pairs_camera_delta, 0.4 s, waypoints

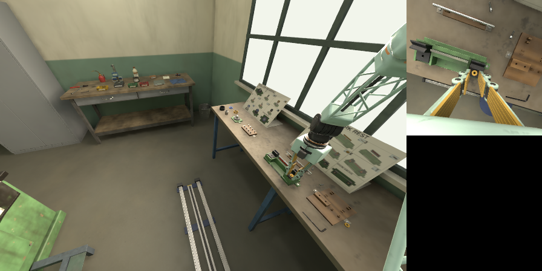R 509 219 773, 0 78 63, 48 55 -68, 27. Base. Camera 728, 0 -78 -63

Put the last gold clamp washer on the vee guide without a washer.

position x=+2 y=-18 z=-18 rotation rx=+0.0 ry=-0.4 rz=-0.3 | base forward=+0 left=+0 turn_left=+0.0
